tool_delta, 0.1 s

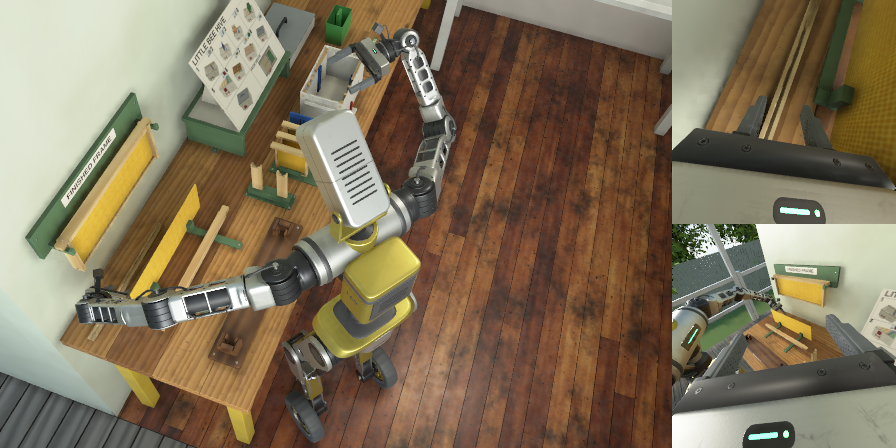R 92 1248 1267, -85 22 -48, -50 -3 87, 110. L -552 1746 828, 10 75 65, 98 3 -18, 48. Base. Camera 1781, 5 85 53, 100 -6 0

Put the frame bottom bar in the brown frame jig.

R500500500 L522506520493495510500
